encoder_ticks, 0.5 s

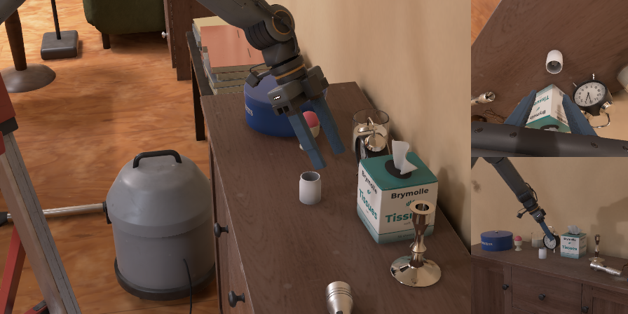R joints -47 39 92 -42 34 80, 622 463 119, 51 -1 -86, 1 100 -1, 61. Torso joints 624. Camera 1292 -695 903, -53 68 -51, 80 60 -4
1515,2496,3098,1569,2437,2955,61,624

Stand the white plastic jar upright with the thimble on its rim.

1545,2482,3005,1758,2541,2744,61,624
